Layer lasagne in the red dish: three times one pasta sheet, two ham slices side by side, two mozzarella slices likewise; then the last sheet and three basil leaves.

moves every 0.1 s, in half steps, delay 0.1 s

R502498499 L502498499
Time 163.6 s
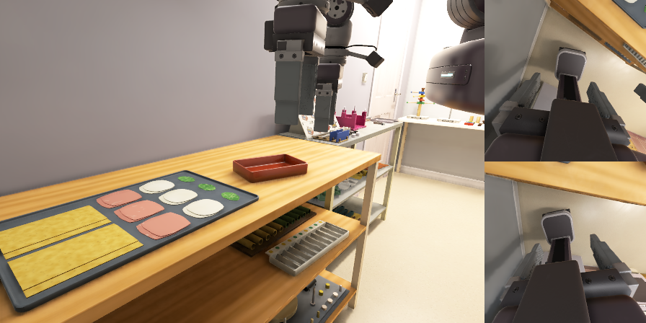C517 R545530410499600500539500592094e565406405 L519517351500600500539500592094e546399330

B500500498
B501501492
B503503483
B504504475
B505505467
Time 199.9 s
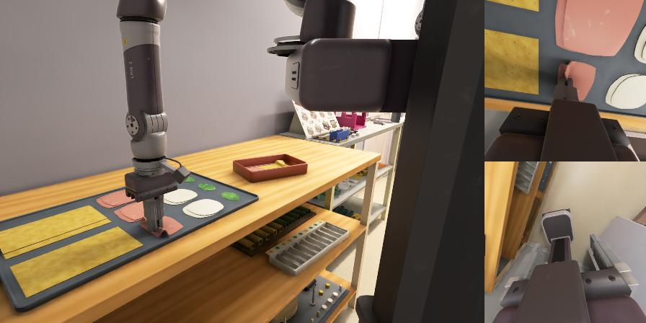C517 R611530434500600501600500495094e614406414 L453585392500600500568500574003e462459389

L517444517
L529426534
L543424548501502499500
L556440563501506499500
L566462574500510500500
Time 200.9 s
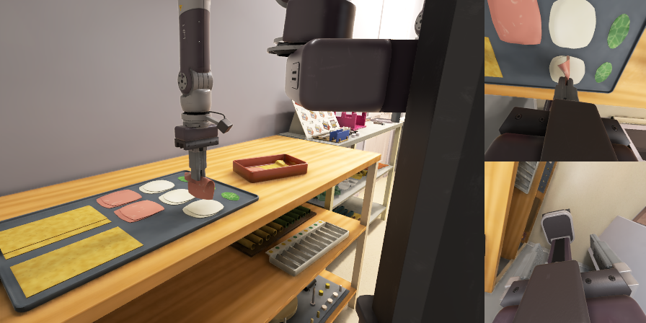C517 R612530434500600501600500495094e614406414 L477565424500600500575500567003e486439418

Re501500499 L571494579500510500500e544494592
Re503500497 L569494579500510500500e552496583
Re503502497 L567494581501508501500e563498564
L569492582501508501500
L569492585501510501500
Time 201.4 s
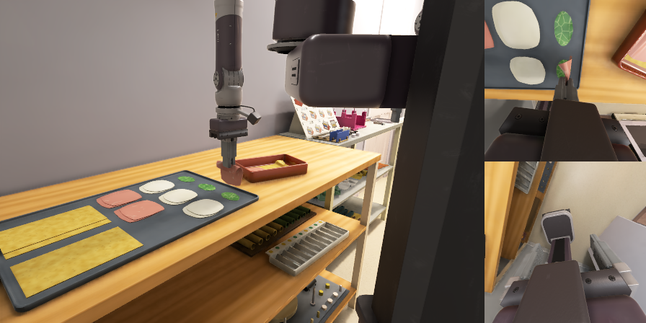C517 R612530434500600501600500495094e614406413 L497564449500600500580500560003e501437437

L568492584500510500500
L569492585501510499500
L569492585501510499500
L569492582501510499500
L568494584501508499500
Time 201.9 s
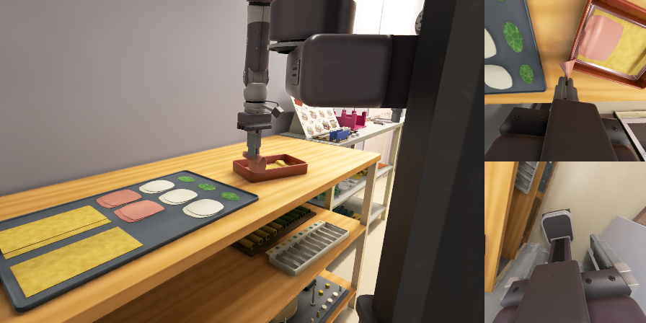C517 R612530434500600501600500495094e614406413 L514562469499600499585501553003e518441444

L568496584501508499500
L569498585501508499500
L568500584
L568500584503504500500
L567502581503506500500
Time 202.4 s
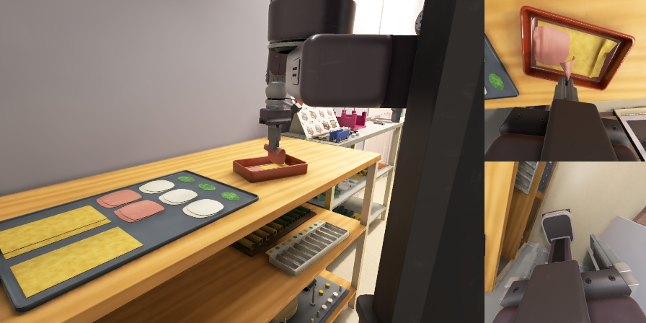C517 R612530434500600501600500495094e614406413 L534562494500600499588501548003e531452449

L555502567
L541500550501504499500
L523500526
L507498507
hold
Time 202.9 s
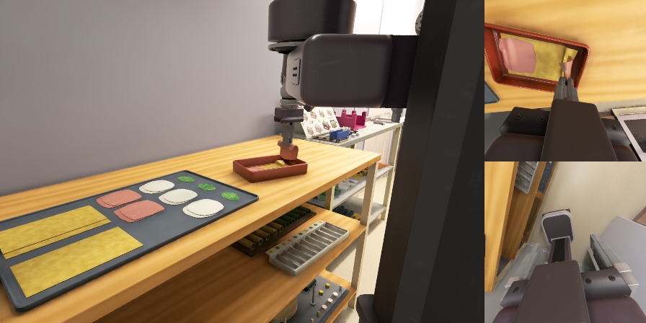C517 R612530434500600501600500495094e614406413 L543563506500600499589500546003e536463451

L500498497
L500502497
L494520495
L485542490
L479548484
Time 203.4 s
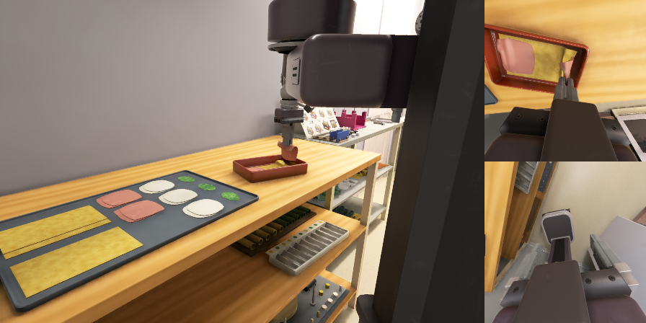C517 R612530434500600501600500495094e614406413 L542566505500600499589500546003e535467451

L475542483
L471536482
L469534481
L475530486
L482528490501502501500
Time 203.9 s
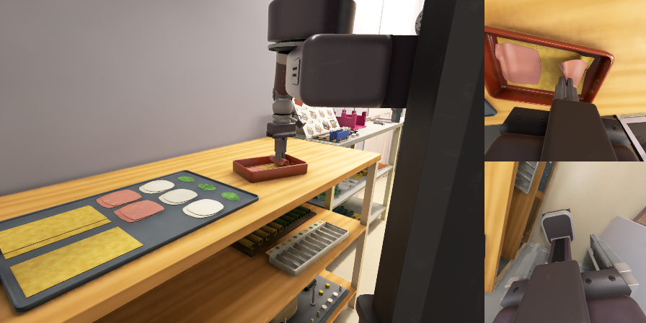C517 R612530434500600501600500495094e614406413 L534578501500600499589500546003e530473451

Re499498510 L496526496e494514500
Re501498508 L507522501500500500513e504528501
Re501500501 L507514501500500500500e504526496
L501502499500500500516
L498498496
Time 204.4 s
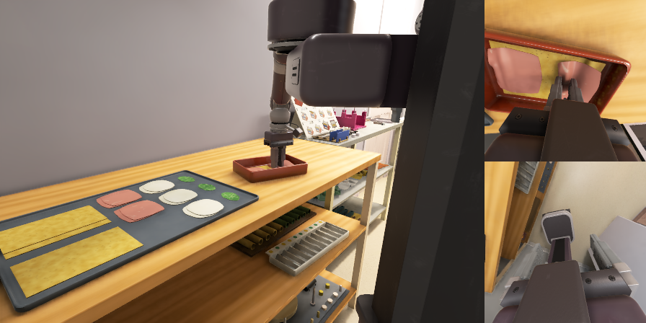C517 R612530434500600501600500495094e614406414 L534583501500600500589500545032e531478451

L497498495
hold
hold
hold
L500498497
hold
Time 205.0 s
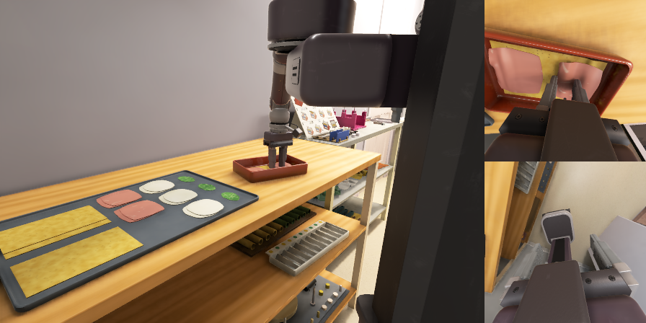C517 R612530434500600501600500495094e614406414 L533583501500600500589500545032e530477451

L498498496
L498498496
hold
L500498497
hold
L500494497
L500470497
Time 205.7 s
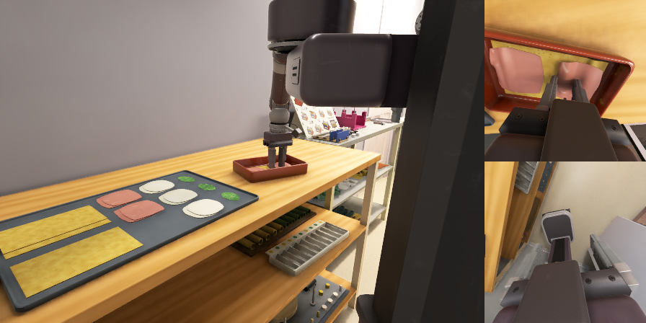C517 R612530434500600501600500495094e614406414 L533582500500600499589500545032e530477451

L498442496
L487430478501498501500
L472434454500494500500
L456456432500490500500
L442484417500488500500
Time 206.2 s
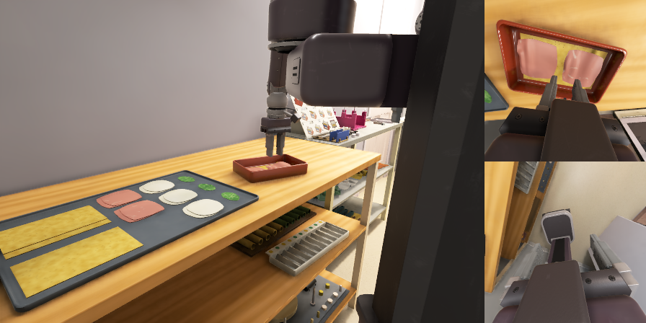C517 R612530434500600501600500495094e614406414 L527569492500600501587500549032e527455450

L438500410499488499500
L439502409497488500500
L439502409499488501500
L439502409499488501500
L439502409499488501500
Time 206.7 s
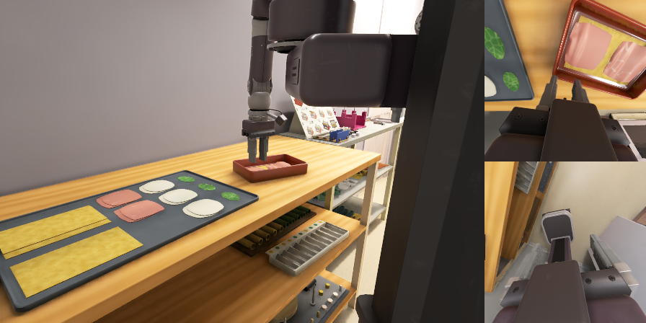C517 R612530434500600501600500495094e614406414 L510569468500600501581500559032e514446446

L439502409500488500500
L439502409500488500500
L438502408499488501500
L440502407499488499500
L442504409499486499500
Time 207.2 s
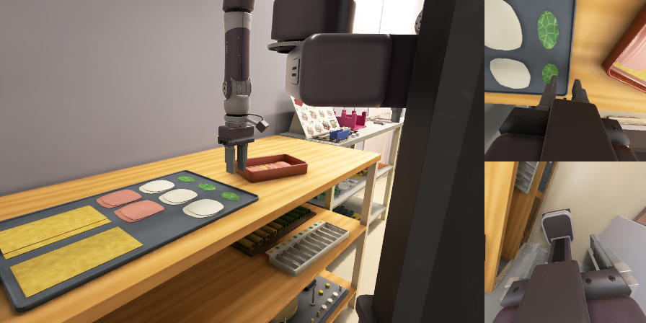C517 R612530434500600501600500495094e614406414 L494570444500600501574499567032e496443438

L441510410500486500500
L441516413499486501500
L442530417499490501500
L448542422
L461546439
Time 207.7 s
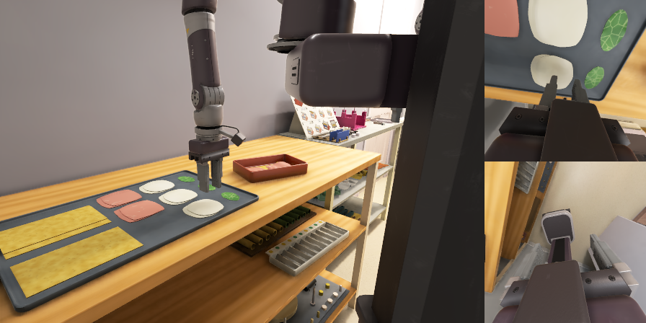C517 R612530434500600501600500495094e614406414 L478577421501600501567499574032e475450423

L472542456
L486526477
L497510492
L501500499
hold
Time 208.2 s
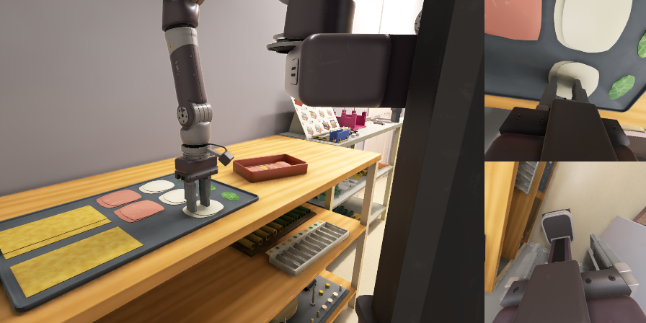C517 R612530434500600501600500495094e614406414 L474583416500600500567500574032e469456418

hold
hold
hold
L503498500
L503498500
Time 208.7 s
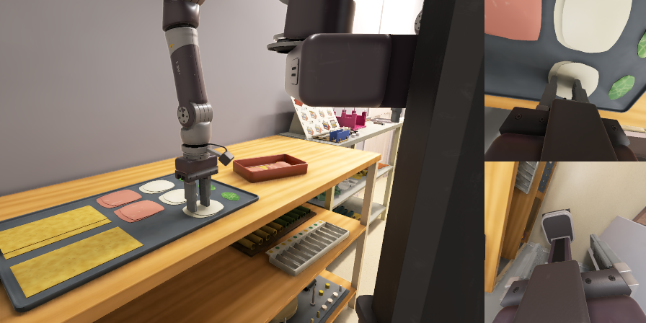C517 R611530434500600501600500495094e614406414 L474583416500600500567500574032e469456419

hold
hold
L501506501
L502510504
L501506501
hold
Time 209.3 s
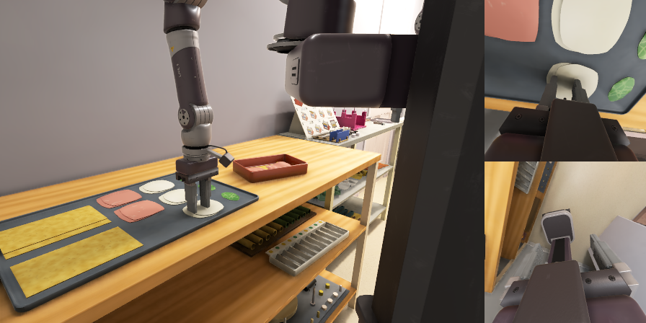C517 R612530434500600501600500495094e614406414 L474584416500600500567500574032e470458419

hold
hold
L503504500500500500493
L504504501501500499490
L504504501501500499490
L504504501500500500490
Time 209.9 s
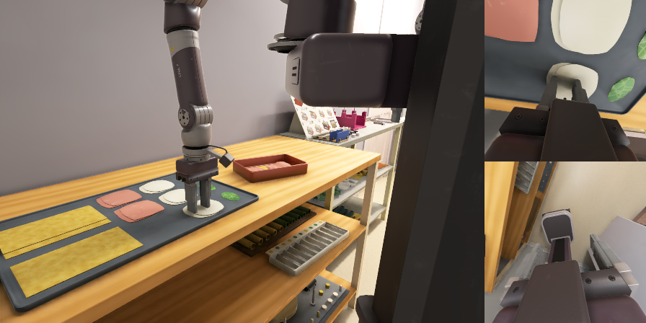C517 R612530434500600501600500495094e614406414 L474585416501600500567499574032e470458419

hold
L506504502
L504504501500500500490
L504502501500500500490
L504502501501500499493
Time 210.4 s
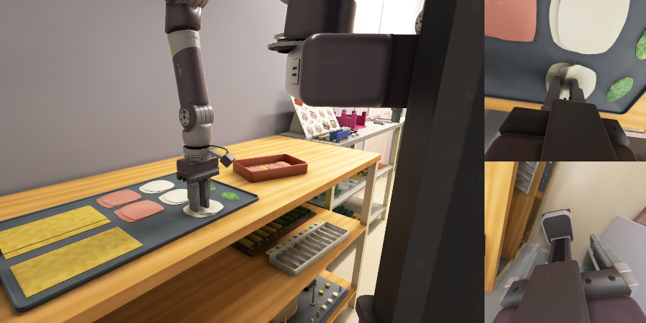C517 R612530434500600501600500495094e614406414 L474584417500600500567500574013e470458420

L503504500501500499494
L501502499500500500500
hold
hold
hold
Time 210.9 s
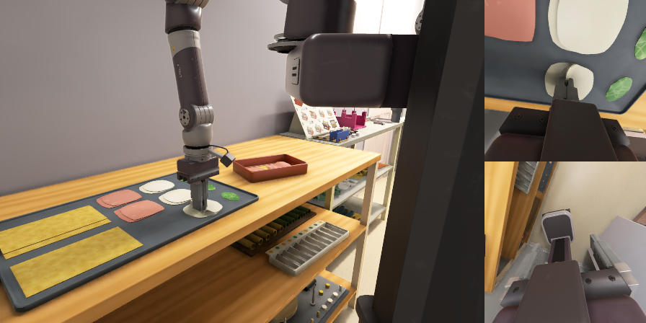C517 R612530434500600501600500495094e614406414 L474584417501600500567499574005e470458420

hold
Re501500499 Le489506509
Re503500497 Le484506515
hold
hold
hold
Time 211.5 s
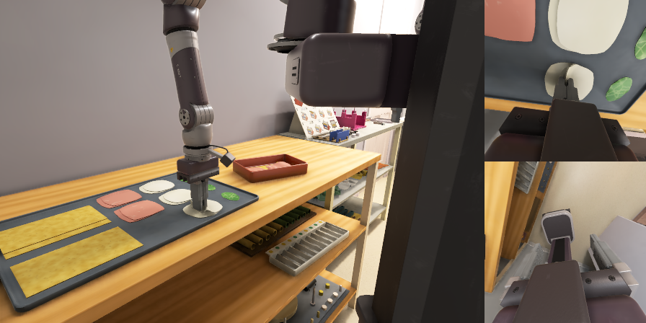C517 R612530434500600501600500495094e614406414 L474585417501600500567499574005e468458421

L507472507
L514442518
L525426538
L536424556500502500500
L546438572500510500500
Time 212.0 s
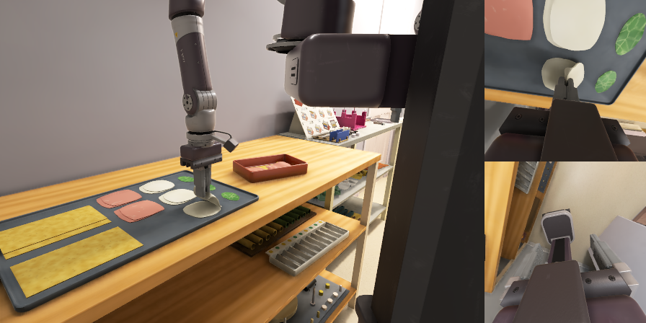C517 R611530434500600501600500495094e614406414 L479570425500600501567499574004e477443427

L550456582500516500500
L554472587500518500500
L554482587500516500500
L544490568500514500500
L533492550500510500500
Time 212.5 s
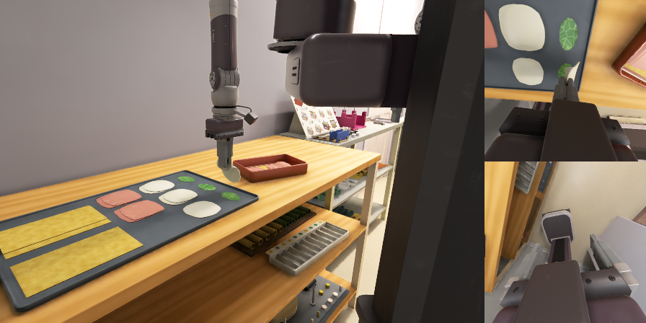C517 R612530434500600501600500495094e614406413 L492563448500600500577500564004e496437438

L528492544501508499500
L528492546501508499500
L538492560501510499500
L549492581500514500500
L557494593500514500500
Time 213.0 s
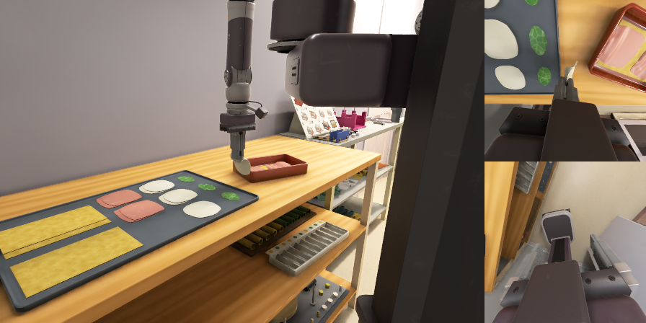C517 R612530434500600501600500495094e614406413 L500562461500600500582500557004e507438443

L558498594501512501500
L557500593503510500500
L554500590501512499500
L547502576501510499500
L538502560501508499500
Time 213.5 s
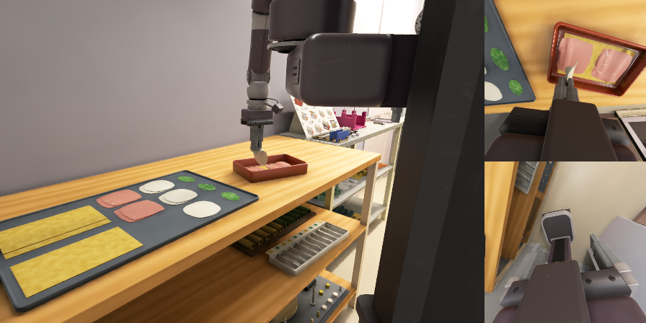C517 R612530434500600501600500495094e614406413 L517562489500600500588500547004e520447449

L522500535
hold
hold
hold
hold
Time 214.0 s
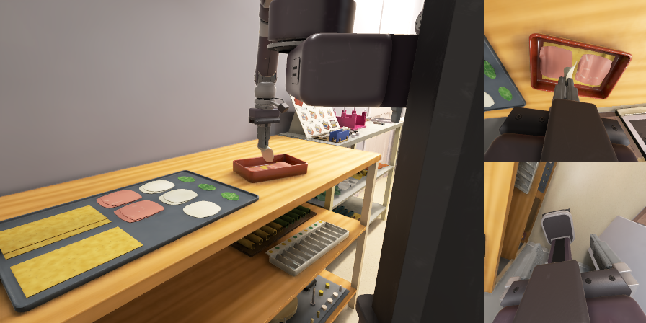C517 R612530434500600501600500495094e614406413 L520562493500600500589500545004e521450450

hold
L491522495
L484546491
L478550486
L475540483
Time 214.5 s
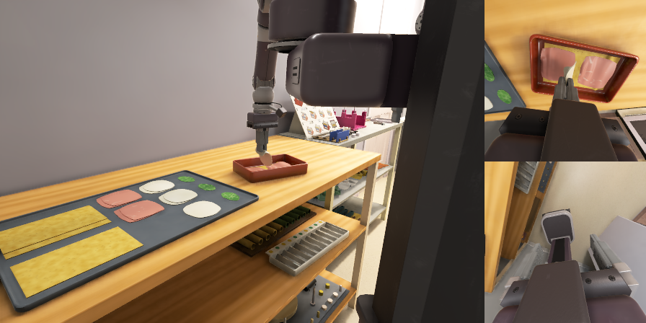C517 R612530434500600501600500495094e614406413 L516570492501600500589500546004e519456451

L472532483
L472530483
L478530486
L484528488
L497524497
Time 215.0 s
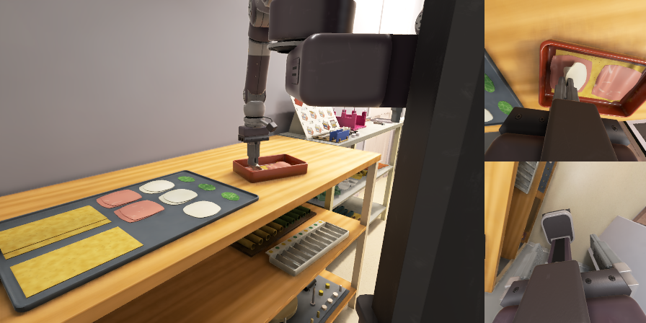C517 R612530434500600501600500495094e614406413 L510579488501600500589499546004e514463451

L509522502501502501512
hold
L503502497500500500519
L497498497
L496498496
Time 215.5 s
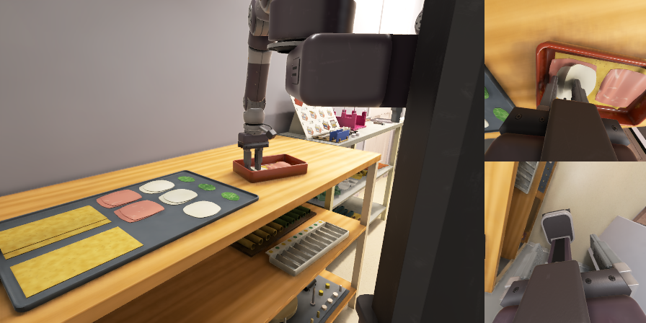C517 R612530434500600501600500495094e614406413 L510583489500600500589500545032e515467451

hold
hold
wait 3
L503498497
hold
hold
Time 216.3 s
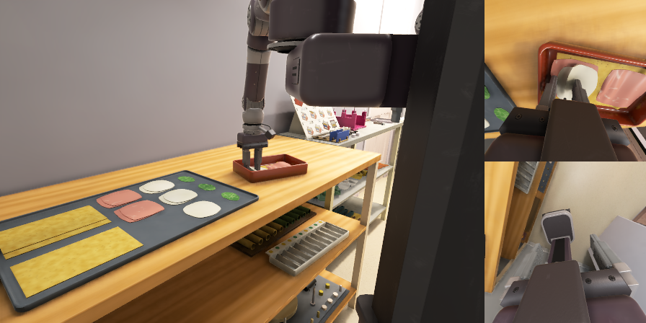C517 R612530434500600501600500495094e614406413 L510583489500600500589500545032e515467451

hold
L500464497
L498434493
L487430470500496500500
L472442441500490500500
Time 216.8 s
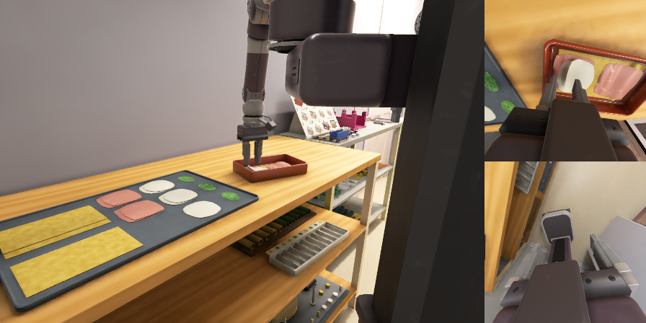C517 R612530434500600501600500495094e614406413 L509572486500600500589499546032e514455450

L458466418500486500500
L452490404500486500500
L450502400499484501500
L451504398497484500500
L451504398499484499500
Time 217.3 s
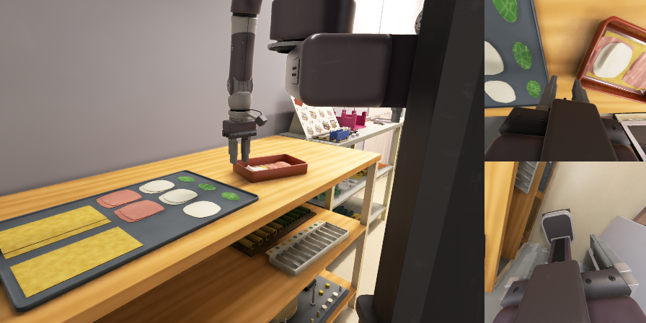C517 R612530434500600501600500495094e614406413 L495569459501600501581499559032e502444443

L450504400499484501500
Re501500499 L456504411499486501500e439496478
L465502421500488500500e443498474
L465506421500488500500
L459512413500484500500
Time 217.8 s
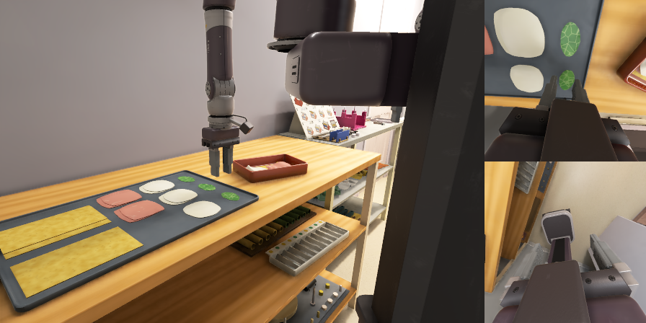C517 R612530434500600501600500495094e614406413 L483571436500600501572499569032e486444434

L455518409500482500500
L455534409500488500500
L458546418
L469548438
L482540460
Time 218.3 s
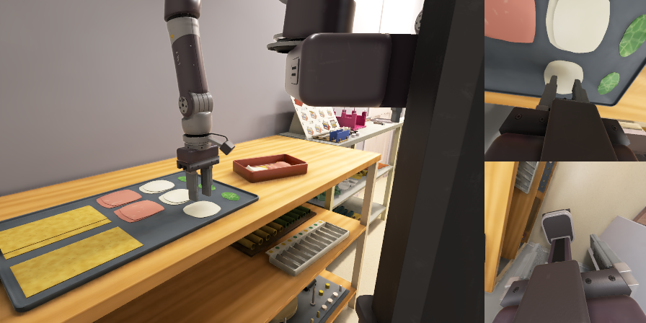C517 R611530434500600501600500495094e614406413 L473581417501600501567498574032e467454419

L493520481
L500504494499498501500
hold
hold
hold
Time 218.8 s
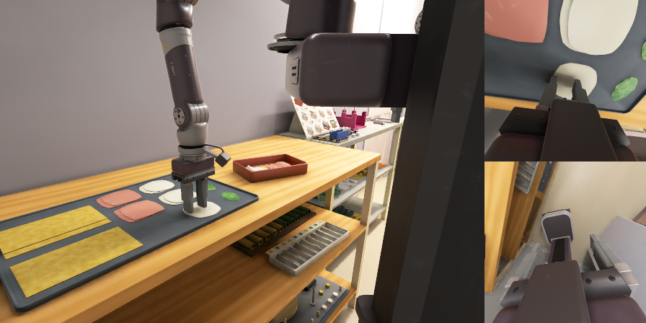C517 R612530434500600501600500495094e614406413 L472584414501600501567499574032e466457418

L500506497
L501512499
L501510499
hold
hold
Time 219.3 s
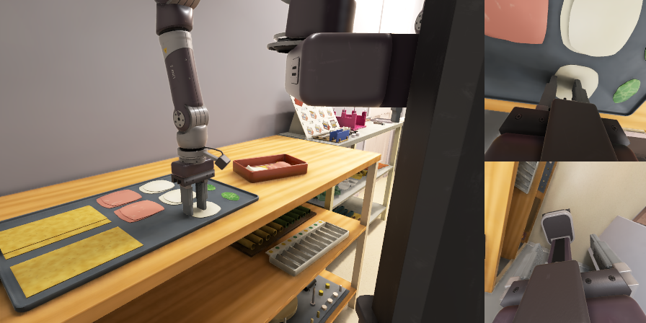C517 R612530434500600501600500495094e614406413 L472585414500600501567499575032e466458418

L501502499500502500500
hold
L501504499500500500500
hold
hold
hold
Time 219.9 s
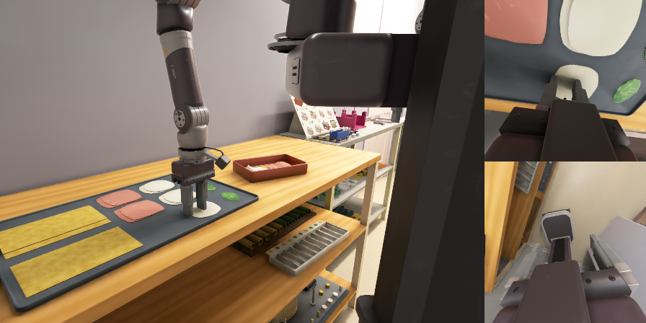C517 R612530434500600501600500495094e614406413 L472585414500600500567500574032e466458418

L503504500500500500490
L501506501500500500490
L503506500500500500490
L503504500500500500490
L503504500500500500494
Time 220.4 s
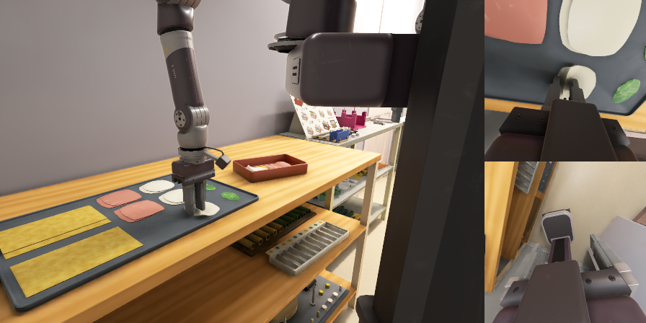C517 R612530434500600501600500495094e614406413 L472585415500600500567500574013e466458418

L503506500
L504506501
L503504503500500500495
hold
hold
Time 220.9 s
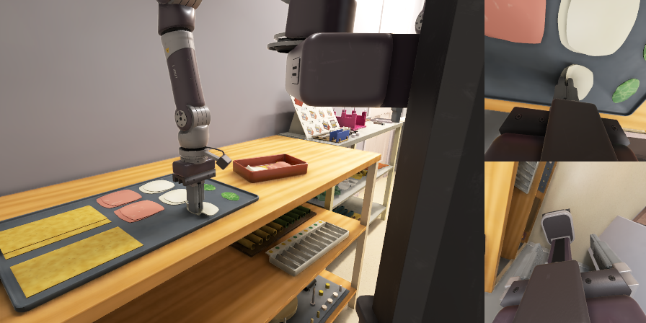C517 R612530434500600501600500495094e614406413 L472585415500600500567500574004e466458419

L510474509
L518442519
L531424535
L543422551
L557438566500508500500
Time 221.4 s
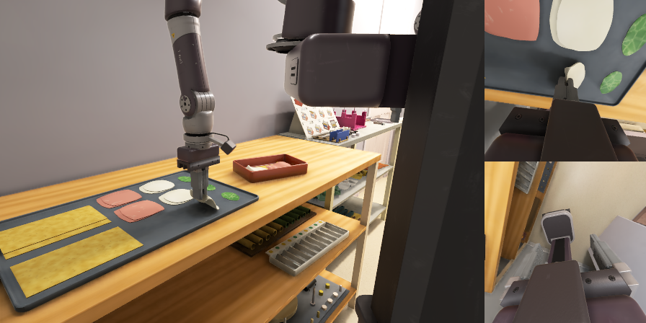C517 R611530434500600501600500495094e614406413 L477573421500600500567500574004e476444425

L563458577501514499500
L566476585501514499500
L568486586501514499500
L569490585500514500500
L569488585500512500500
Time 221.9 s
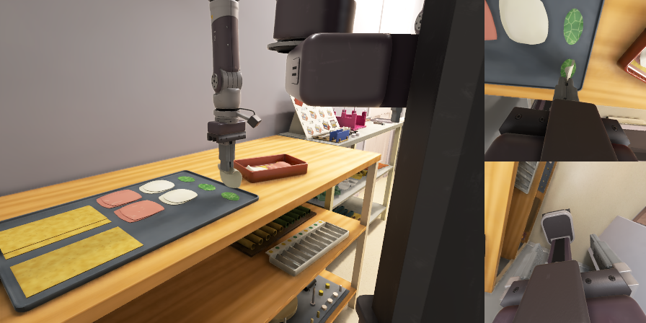C517 R612530434500600501600500495094e614406413 L496565446500600500576500565004e498438438

L570488584500512500500
L569488585501514501500
L571490589501514499500
L572490588501512499500
L572492588501512499500
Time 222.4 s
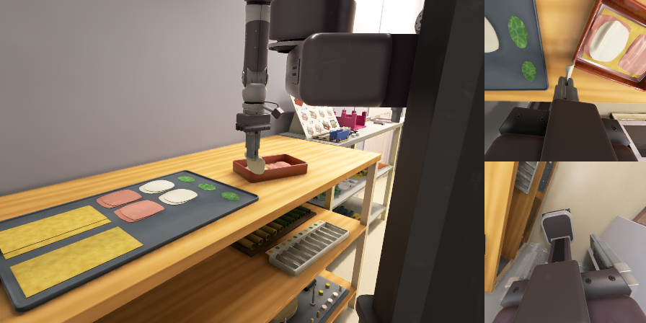C517 R612530434500600501600500495094e614406413 L513563467500600500582500557004e517439445

L571492589501514499500
L569494588501512499500
L569498588501508499500
L572500588503508500500
L569502585503508500500
